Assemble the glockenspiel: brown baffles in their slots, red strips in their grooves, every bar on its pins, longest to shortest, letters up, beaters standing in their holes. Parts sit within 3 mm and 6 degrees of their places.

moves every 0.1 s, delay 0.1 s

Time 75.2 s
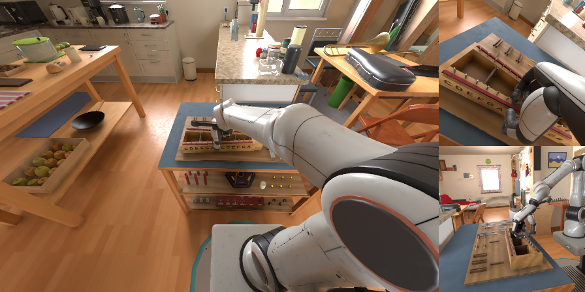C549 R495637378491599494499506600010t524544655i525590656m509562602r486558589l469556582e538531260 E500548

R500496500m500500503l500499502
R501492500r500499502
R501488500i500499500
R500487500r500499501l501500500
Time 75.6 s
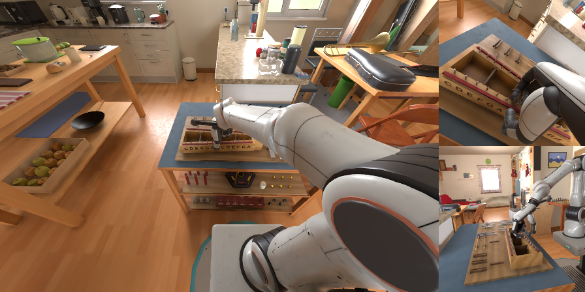C549 R495636378491599494499506600010t524544655i525590657m509562605r486558592l469555585e538531259 E500548

R500492499
hold
hold
R502499500
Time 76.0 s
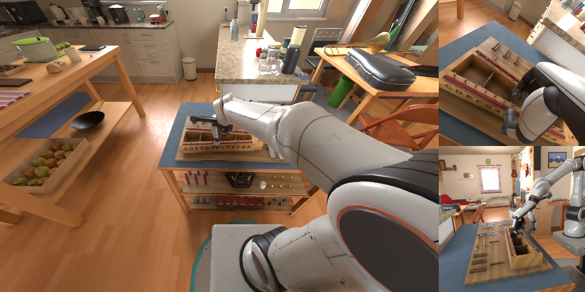C549 R495632378491599494499506600010t524544655i525589657m509562606r486557593l470555585e539532258 E500548

R507497500500497500500t501499500
R513495501501494500500
R520494501501490501500t500499500
R526492501500487501500
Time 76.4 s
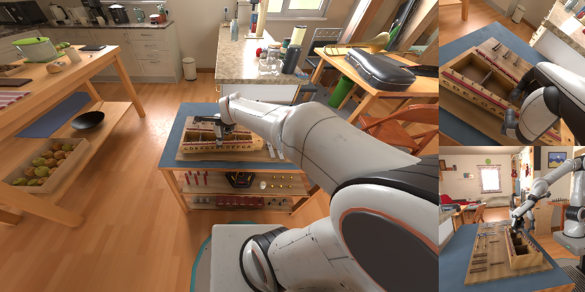C549 R499631379492599494492506600010t525544655i525589657m509562606r486557593l470555585e539532257 E500548

R529490502500486501500
R530491503501485501500
R530492503501485501500
R532494502500484501500
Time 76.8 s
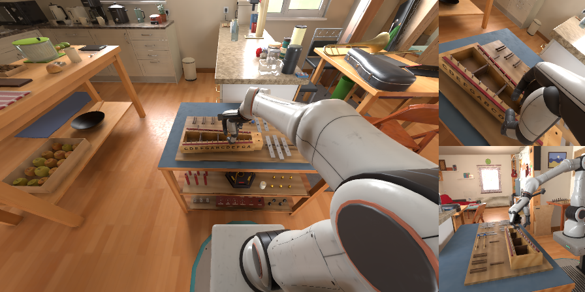C549 R511627379492599493471505595011t524543655i525589657m509562606r486557593l470555585e538532256 E500548

R535495502500483501500
R536497503500482501500
R536499503500481501500
R537501503500481501500
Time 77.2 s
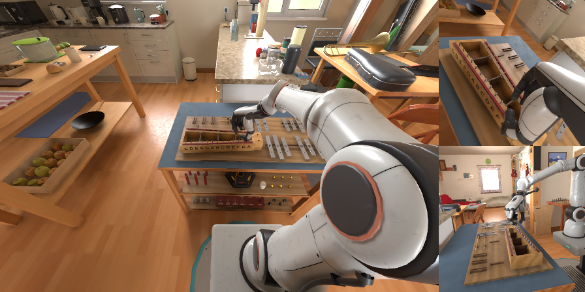C549 R526626380492599491446503584011t524543655i525589657m509562606r486557593l470555585e538531262 E500548

R537501503499482501500
R537501502499482501500
R537502502499481501500
R537502502498481500500
